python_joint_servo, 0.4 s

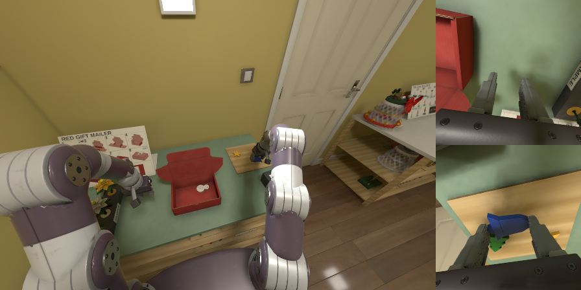R joints 25 51 0 80 13 33 -36, 575 -403 71, 30 -1 -95, -1 100 -1, 62. L joints 5 23 -3 123 7 28 -11, 433 209 126, 15 -4 -99, -1 100 -4, 36. Torso joints 582. Base. Camera 25 -21 726, 73 -18 -66, -24 -97 0
right.servo_j([0.445, 0.883, 0.009, 1.400, 0.228, 0.581, -0.626])
right.gripper.move(0.062)
left.servo_j([0.091, 0.408, -0.044, 2.150, 0.123, 0.481, -0.184])
left.gripper.move(0.036)
torso.move(0.582)
base.move(0.000, 0.000, 0.000)

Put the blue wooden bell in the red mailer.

right.servo_j([0.357, 0.591, 0.095, 1.752, 0.217, 0.445, -0.546])
right.gripper.move(0.047)
left.servo_j([0.092, 0.409, -0.044, 2.149, 0.124, 0.481, -0.185])
